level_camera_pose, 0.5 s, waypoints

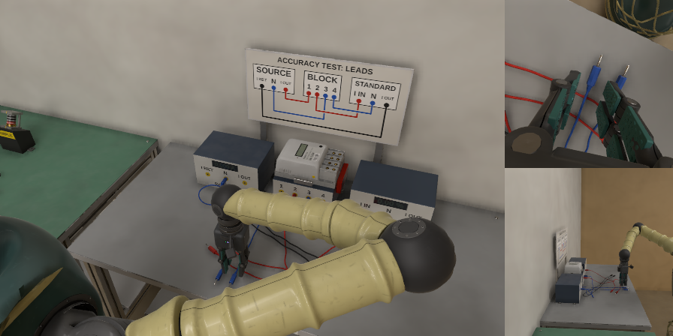R -81 925 759, 0 100 -1, -96 0 28, 34. Base. Camera 975, -2 61 79, 100 4 0
R480731440500600499404500528034 B500500500

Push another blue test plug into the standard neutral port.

R480733440499600500404499528034
